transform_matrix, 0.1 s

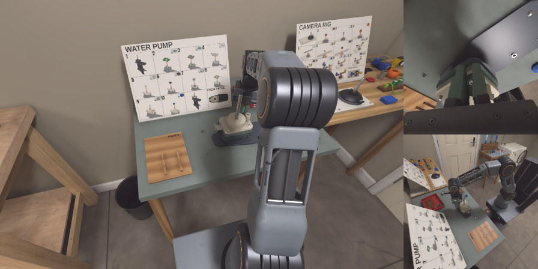R 519 -146 99, -2 3 -100, -47 -88 -1, 9. Base. Head -14 49. Camera 16 147 590, 64 -16 -75, -25 -97 0
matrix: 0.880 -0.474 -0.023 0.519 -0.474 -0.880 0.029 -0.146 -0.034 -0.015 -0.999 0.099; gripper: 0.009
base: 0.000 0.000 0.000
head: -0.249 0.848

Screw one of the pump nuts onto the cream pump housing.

matrix: 0.762 -0.647 -0.016 0.517 -0.646 -0.762 0.033 -0.149 -0.034 -0.015 -0.999 0.098; gripper: 0.000
